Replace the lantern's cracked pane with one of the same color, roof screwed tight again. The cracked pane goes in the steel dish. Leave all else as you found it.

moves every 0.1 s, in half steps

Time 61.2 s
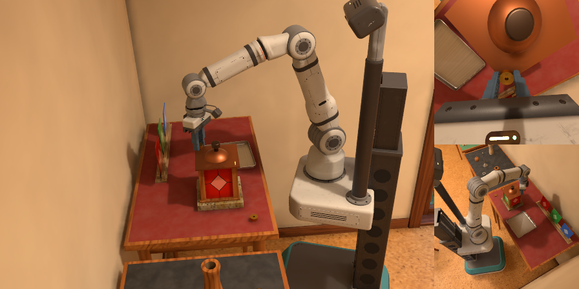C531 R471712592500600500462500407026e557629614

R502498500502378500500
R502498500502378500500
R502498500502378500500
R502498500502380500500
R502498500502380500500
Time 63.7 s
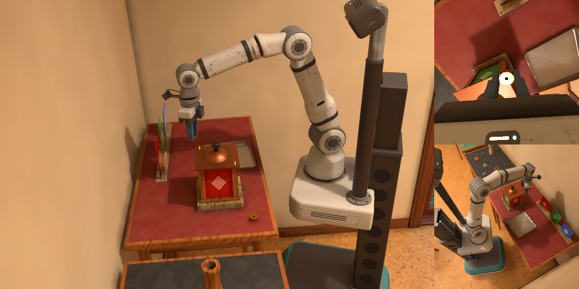C531 R464707599500600500538500592026e555630615

R446574573500602500500
R454584570500604500500
R469594559500604502500
R479602548500604502500
R492604538500600500500
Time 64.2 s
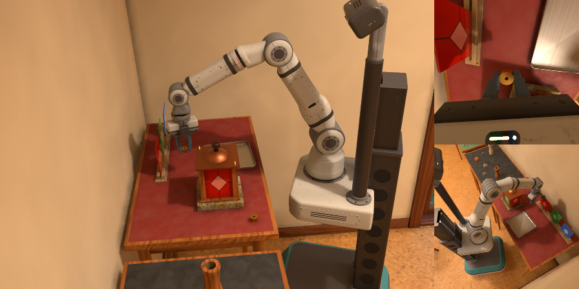C531 R454731615500600500597500522026e541636619

R501598530500592500500
R503582520500568500500
R504562512500542502500
R503550506500522502500
R502544502500510500500
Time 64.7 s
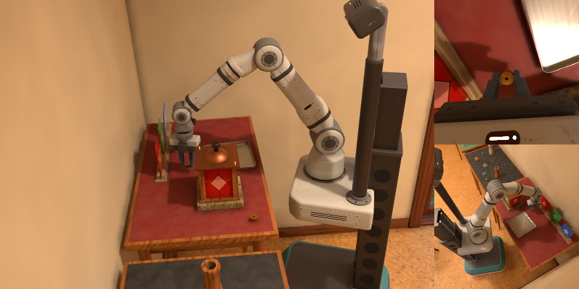C531 R455750619500600500597500477026e533640621

R500538500500504500500
R500532500
R502518500
hold
hold
R500500500
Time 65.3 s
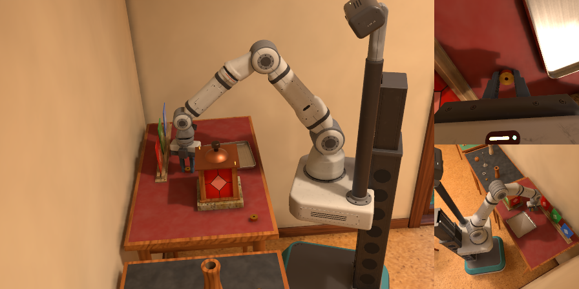C531 R455755619499600500597501476026e530642621

hold
hold
hold
R500500500500500500516
hold
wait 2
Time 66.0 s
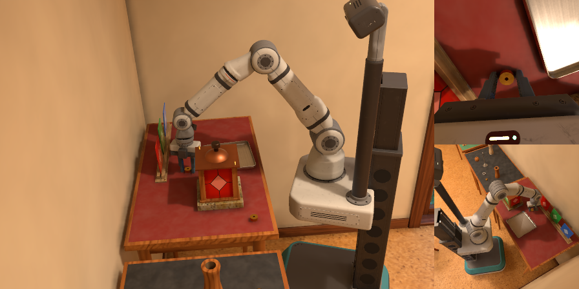C531 R455755619500600500597500476040e530642621

hold
hold
R500492500
R500474500
R504454499500502500513
R510436497498504502500
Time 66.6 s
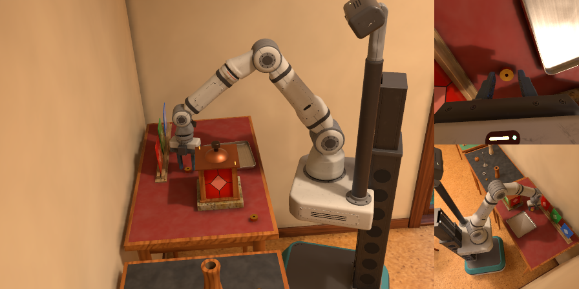C531 R455750619500600500597500475042e533640621

R519422493499508506500
R539408488498516514500
R556402483495522519500
R568400482493524521500
R574406481491526522500
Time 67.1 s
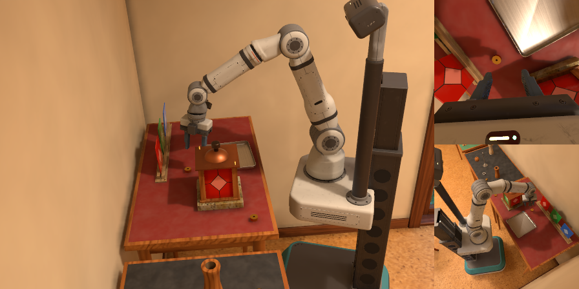C531 R466727616486599498591512461055e558628621

R580412478489528522500
R582416469486532524500
R578422454478538530500
R569428433471544535500
R552432413459546537500
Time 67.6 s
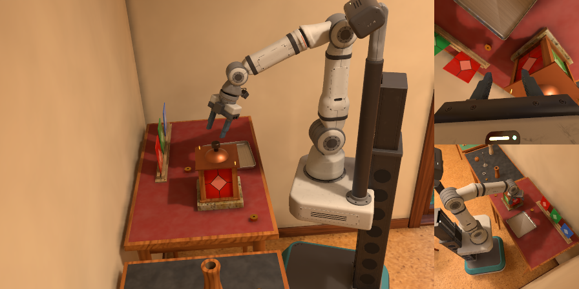C531 R486705605459591491568524431055e598624623

R538438401451544536500
R525446399448536528500
R516456408452526519500
R508470434463516512500
R504482461479508507500
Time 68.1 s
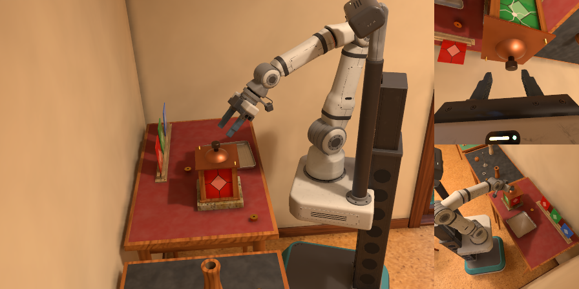C531 R493693583435571474540503408055e614628633

R502492484490502503500
hold
hold
hold
R489514496
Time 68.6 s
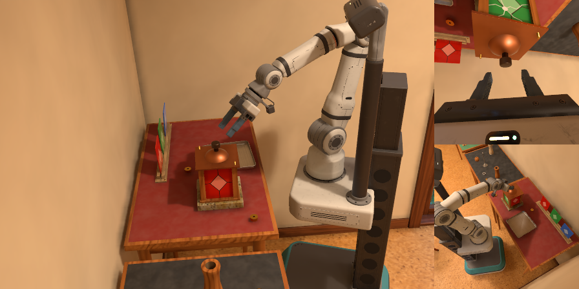C531 R493692581434569472539500408055e615628633

R478526491
R472534488500502500500
R474534490
R474534490500502500500
R474532490
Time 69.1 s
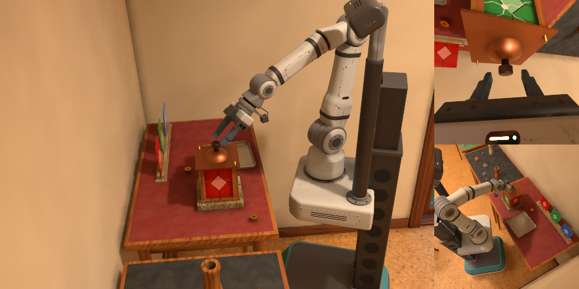C531 R487700578433569473538500407055e605625629

R478528489
R485522492
R491512497
R496504499
R500500500
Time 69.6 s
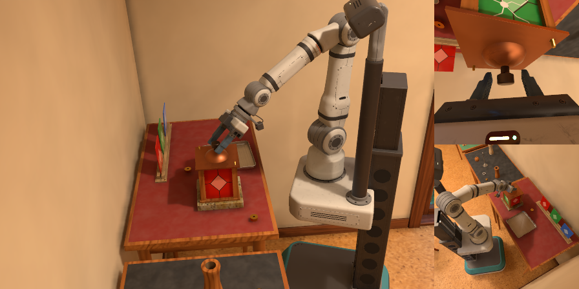C531 R483705576433569473538500407055e599624627

R500500500500500500460
R500500500500500500460
R500500500500500500460
R500500500500500500460
R500500500500500500460
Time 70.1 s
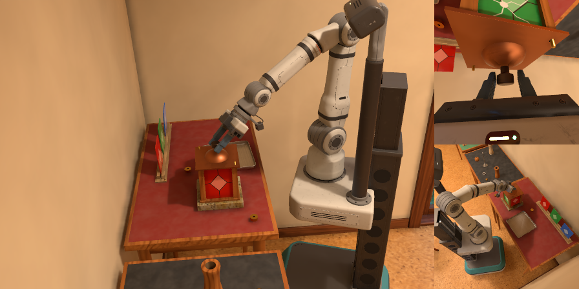C531 R483705576433569473538500407035e599624627

R500500500500500500465
hold
hold
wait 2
R500482498
R500466500
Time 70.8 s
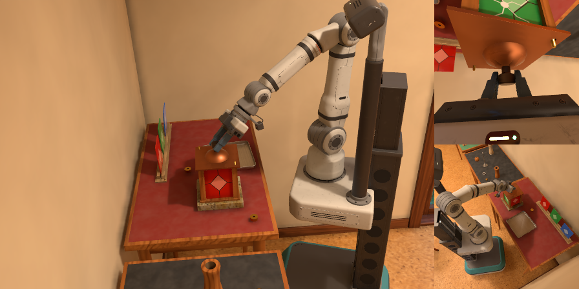C531 R483704577434570473538500407029e599624627

R500452500
R503452504500502500500
R499452518500506500500
R498458543500512500500
R500478581498520500500
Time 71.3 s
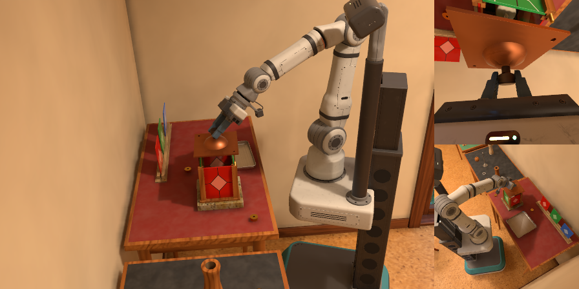C531 R483692581433570476534500406029e605625629

R503502613498528500500
R510514630500534500500
R516518633500538500500
R516522633500538500500
R512528632500538500500
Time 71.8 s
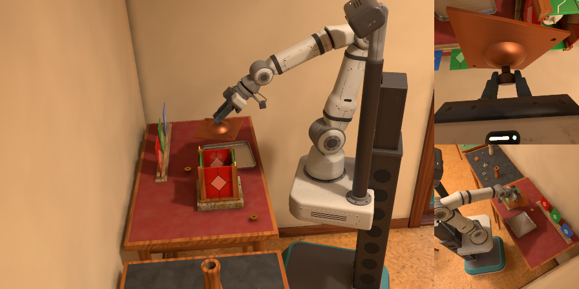C531 R486695613428570495505498400029e616628625

R501536629500538500500
R491540629498536500500
R480546624498532500500
R472550622500528500500
R470554620500526500500
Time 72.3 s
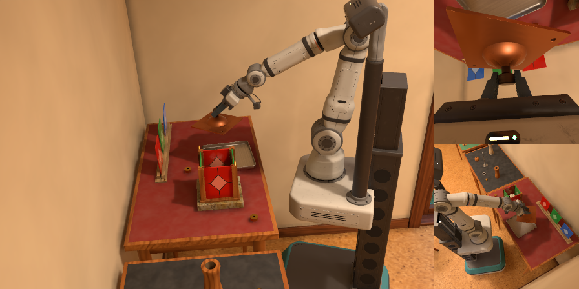C531 R482706645430570516476497403029e605625618

R474556619500526500500
R482558618500526500500
R490560619502524500500
R502562619502524500500
R510562620502524500500
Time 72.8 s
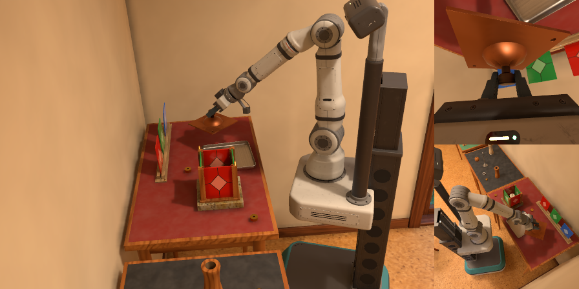C531 R478722675436570531455498411029e582624625

R520560616502524500500
R525560610502524500500
R525558585502518500500
R521552558502512500500
R513548530502508500500
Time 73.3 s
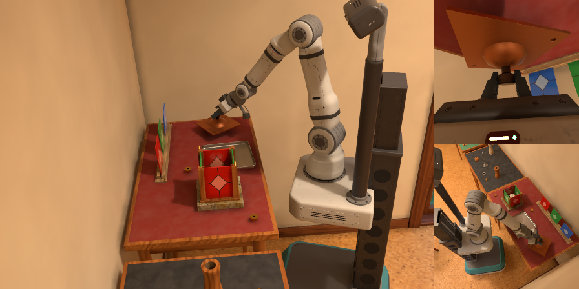C531 R482737699442569543440499420029e567627638

R506546515
R503540506
R502532502
R502518498
hold
